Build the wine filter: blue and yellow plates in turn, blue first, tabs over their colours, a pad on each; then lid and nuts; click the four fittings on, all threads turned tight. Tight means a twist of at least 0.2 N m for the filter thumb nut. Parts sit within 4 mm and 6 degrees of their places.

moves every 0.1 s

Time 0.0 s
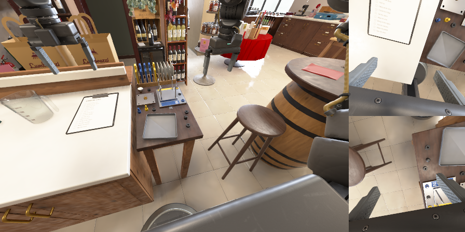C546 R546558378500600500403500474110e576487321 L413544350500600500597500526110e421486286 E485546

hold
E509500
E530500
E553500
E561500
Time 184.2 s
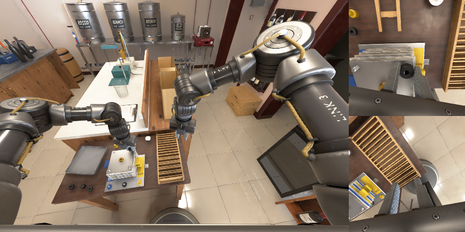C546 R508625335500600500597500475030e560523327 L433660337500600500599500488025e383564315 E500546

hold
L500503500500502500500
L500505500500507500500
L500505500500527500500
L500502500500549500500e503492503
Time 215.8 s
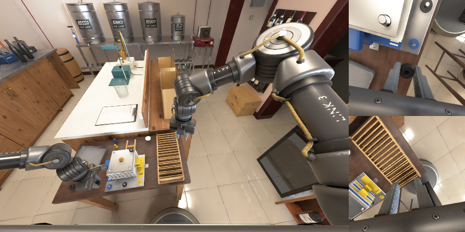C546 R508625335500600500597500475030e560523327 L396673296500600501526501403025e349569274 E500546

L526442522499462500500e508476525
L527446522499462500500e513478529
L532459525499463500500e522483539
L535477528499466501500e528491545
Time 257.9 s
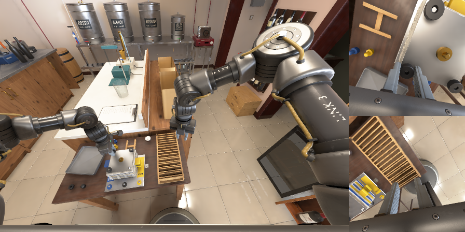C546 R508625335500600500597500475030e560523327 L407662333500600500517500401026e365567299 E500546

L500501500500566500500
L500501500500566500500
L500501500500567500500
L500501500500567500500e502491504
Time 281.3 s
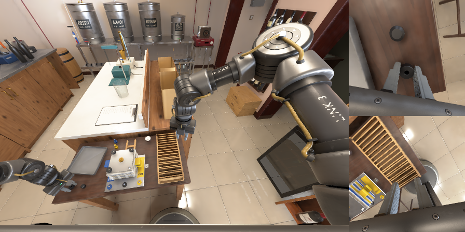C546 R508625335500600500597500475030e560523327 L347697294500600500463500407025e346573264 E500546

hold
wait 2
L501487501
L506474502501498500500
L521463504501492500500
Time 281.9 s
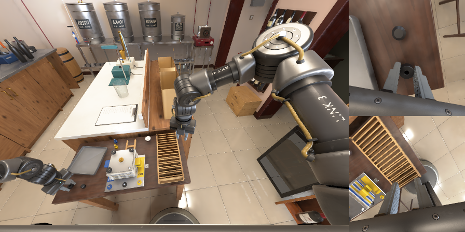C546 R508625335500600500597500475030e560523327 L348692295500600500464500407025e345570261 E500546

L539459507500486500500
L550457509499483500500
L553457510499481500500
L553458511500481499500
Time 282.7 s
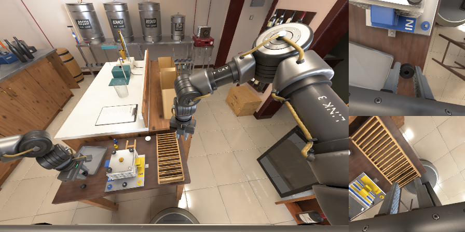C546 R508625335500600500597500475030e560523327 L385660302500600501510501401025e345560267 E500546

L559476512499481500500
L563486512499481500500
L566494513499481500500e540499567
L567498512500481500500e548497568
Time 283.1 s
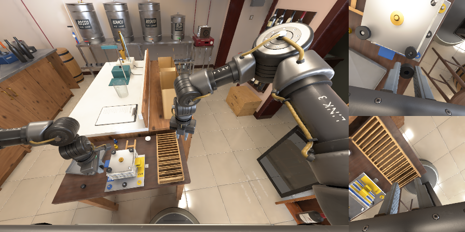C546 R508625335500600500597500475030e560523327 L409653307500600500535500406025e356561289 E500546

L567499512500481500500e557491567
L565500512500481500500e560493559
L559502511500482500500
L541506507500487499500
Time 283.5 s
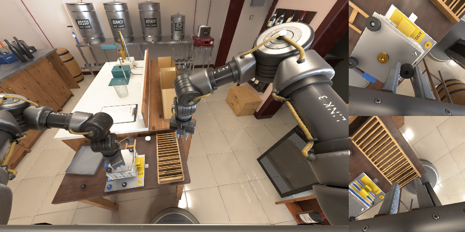C546 R508625335500600500597500475030e560523327 L433653312499600500557501418025e379559312 E500546

L521511503
L505511500500498499500
L499508500
L499504500
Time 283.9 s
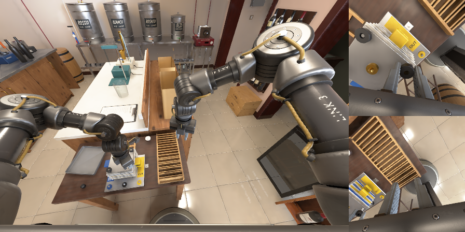C546 R508625335500600500597500475030e561523327 L439657313500600500562500421025e385562316 E500546

L500502500
hold
hold
hold
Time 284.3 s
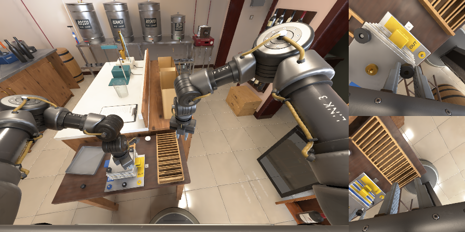C546 R508625335500600500597500475030e560523327 L439657313500600500562500421025e384563315 E500546

L498500499
L497500498
L495501496
L494502495
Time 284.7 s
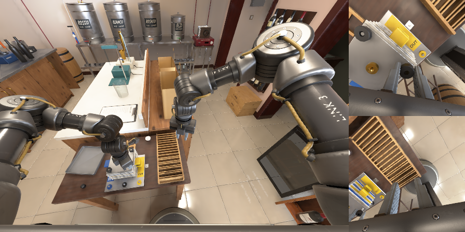C546 R508625335500600500597500475030e560523327 L438657312500600500562500421025e383563315 E500546

L496504496
L498505498
L499506500
L500505500
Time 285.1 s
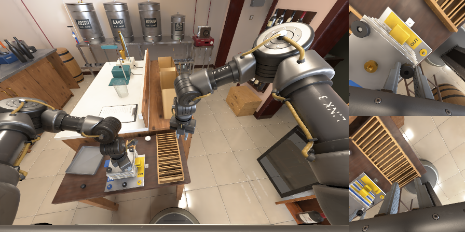C546 R508625335500600500597500475030e560523327 L437659311500600500562500421025e382564314 E500546

L500503500
L500502500
L500501500
hold
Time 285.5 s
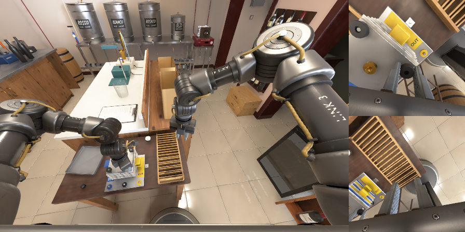C546 R508625335500600500597500475030e560523327 L437660311500600500562500421025e382565314 E500546

hold
L500502500500502500500
L500505500500507500500
L500505500500526500500
L500502500500546500500e502496502
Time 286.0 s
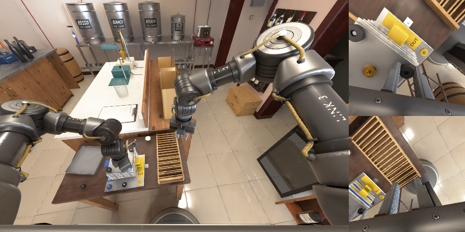C546 R508625335500600500597500475030e560523327 L437662311500600500551500414025e382566313 E500546

L500501500500558500500
L500501500500562500500
L500501500500562500500
L500501501500562500500
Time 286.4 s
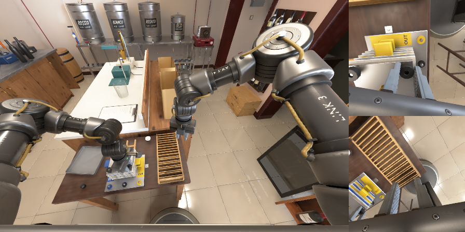C546 R508625335500600500597500475030e560523327 L437662311500600500473500404025e383565314 E500546

L500501501501562500500e502496502
L500501501501562500500
L500501501500562500500
L500501501500562500500
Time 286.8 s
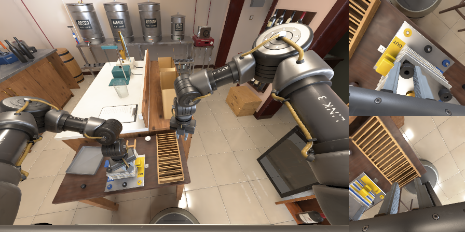C546 R508625335500600500597500475030e560524327 L437662311500600500410500456025e383564315 E500546

L500501501500562500500e502497502
L501501501500562500500
L501501501500562500500
L501501501500561499500e501496501
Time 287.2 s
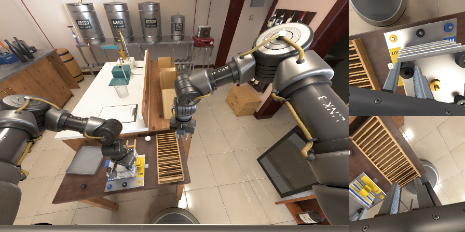C546 R508625335500600500597500475030e560523327 L437662311500600500407500537025e384563316 E500546

L501501501500561499500
L501501501500562500500
L501501501500562500500
L501501501500562499500e502496501
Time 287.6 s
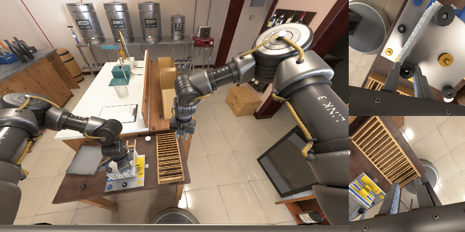C546 R508625335500600500597500475030e560524327 L436662311500600500465500594025e385562316 E500546

L502501501500562499500
L502501501500562500500
L502501500500562500500
L502501500500561500500
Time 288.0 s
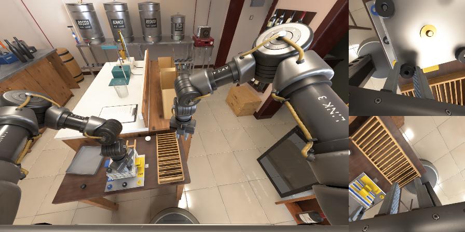C546 R508625335500600500597500475030e560524327 L437662311500600500546500589025e385560317 E500546

L502501500500562500500e503495503
L501501500499559500511
L501501500499540500500
L501501500500515500500
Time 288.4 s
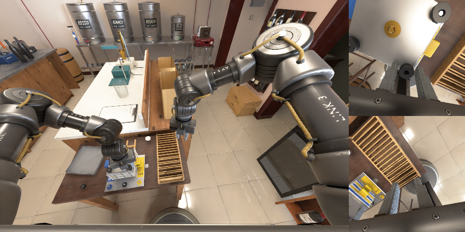C546 R508625335500600500597500475030e560523327 L437662311500600500594500534036e386559317 E500546

L500500500500480500500
L500499499500453500500
L500499499500438500500
L500500500500433500500e500502499
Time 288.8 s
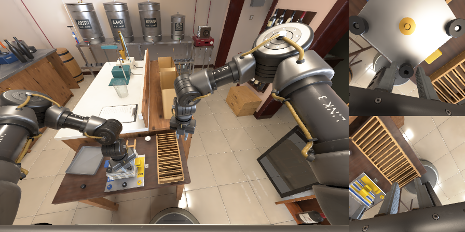C546 R508625335500600500597500475030e560523327 L437662311500600500567500574036e385560317 E500546

L500500500500433500500
L501500500500433500500
L500500500500434500500
L500500500500433500500
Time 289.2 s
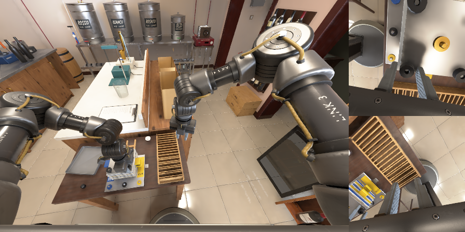C546 R508625335500600500597500475030e560523327 L437662311500600500484500599036e385561316 E500546

L499500500500433500500e499504498
L500500499500433500500
L500500499500434500500
L501500500500433500500e500503499
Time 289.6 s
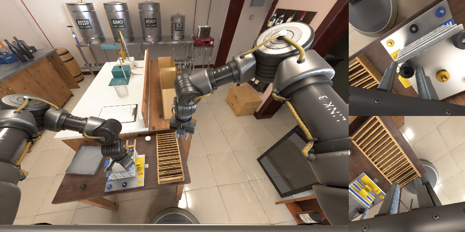C546 R508625335500600500597500475030e560523327 L437662311500600500413500549036e384563315 E500546

L501500500500433500500
L500500500500433500500
L500500500500434500500e499503499
L500500500500434500500
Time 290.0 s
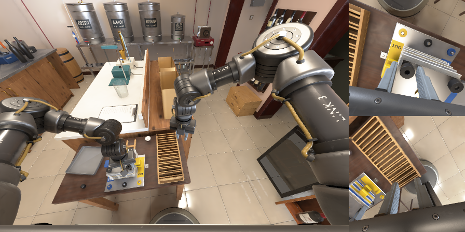C546 R508625335500600500597500475030e560523327 L437662311500600500408500462036e383564314 E500546

L500500500500433500500
L500500500500433500500e499503499
L500500500500433500500
L500499500500433500500
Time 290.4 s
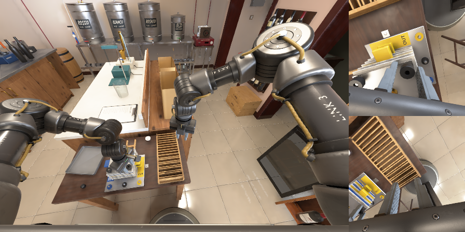C546 R508625335500600500597500475030e560523327 L437662311500600501473501404036e383565314 E500546

L500500499499434500500e499502499
L500500500499434500500
L500500500500433500500
L500500500500438500464
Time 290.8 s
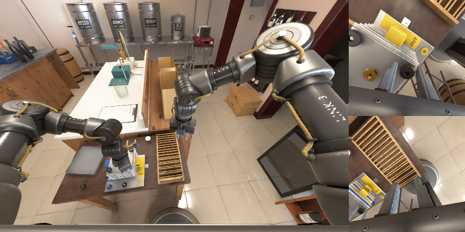C546 R508625335500600500597500475030e560523327 L437662311500600500559500419036e382567313 E500546

L501500499500458500500
L500500500500483500500
L500500500500520500500e502496502
L500500500500548500500
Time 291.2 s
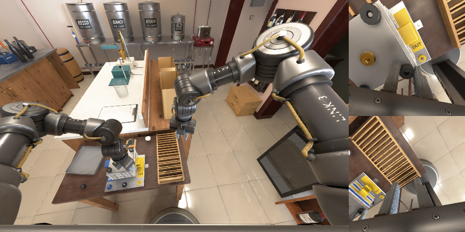C546 R508625335500600500597500475030e560523327 L437662311500600500578500438025e382567313 E500546

L500500500500563500500
L500500500500566500500
L500500500500566500500e502496502
L500500500500567500500
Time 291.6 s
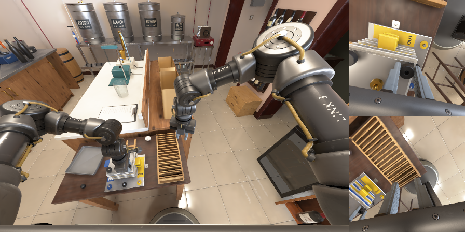C546 R508625335500600500597500475030e560523327 L437662311500600500503500400025e382566314 E500546

L500500500500566500500
L500500501500567500500e502495502
L500500501500567500500
L500500501500568500500
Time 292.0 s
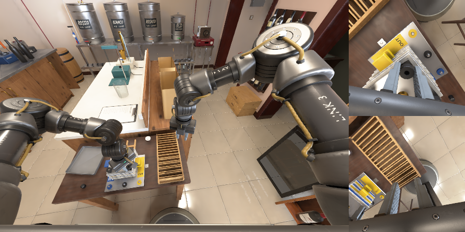C546 R508625335500600500597500475030e560523327 L437663311500600500424500435025e383565315 E500546

L500500501500567500500e502496502
L500500501500566500500
L501500501500567500500
L501500501500567500500e503497502
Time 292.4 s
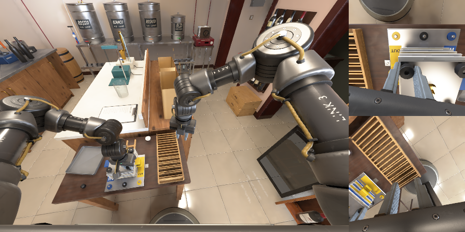C546 R508625335500600500597500475030e560523327 L437662311500600500402500519025e384563315 E500546

L501500501500566500500
L501500501500566500500e503494503
L501500501500567500500
L501500501500566500500
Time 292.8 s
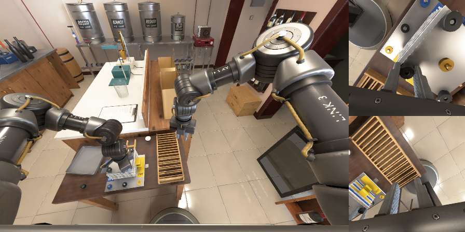C546 R508625335500600500597500475030e560523327 L437663311500600500454500589025e385562316 E500546

L501500501500567500500
L501500501500567500500e503495503
L501500501500567500500
L501500500500567500500
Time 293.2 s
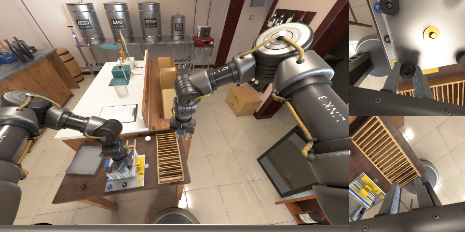C546 R508625335500600500597500475030e560523327 L437663311500600500541500591025e386560317 E500546

L501500500500567499500e503496501
L501500500500563499511
L501500500500543500500
L501500500500520500500
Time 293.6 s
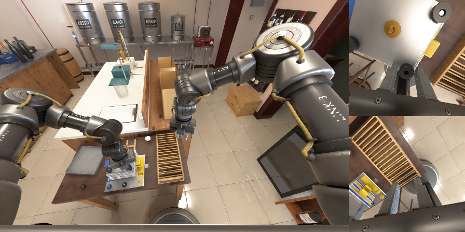C546 R508625335500600500597500475030e560523327 L437663311500600500594500534036e386559317 E500546

hold
hold
hold
hold
